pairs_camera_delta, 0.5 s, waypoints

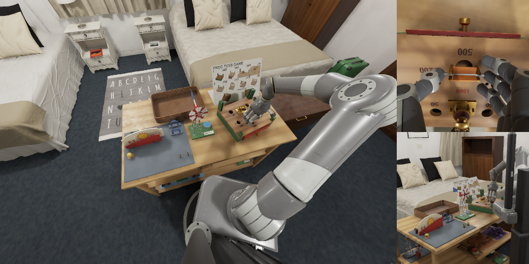R 380 -91 911, -2 53 85, -89 37 -25, 72, tips 0 -46 176, 30 41 178, 0 50 178, -30 40 178. Camera 838, 0 -53 -85

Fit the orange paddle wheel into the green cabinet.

position x=+0 y=+0 z=+0 rotation rx=-0.5 ry=-0.4 rz=+0.3 grip=+7 thumb thumb_x=+0 thumb_y=-4 thumb_z=+0 index index_x=+0 index_y=+3 index_z=+0 middle middle_x=+0 middle_y=+5 middle_z=+0 ring ring_x=+0 ring_y=+4 ring_z=+0
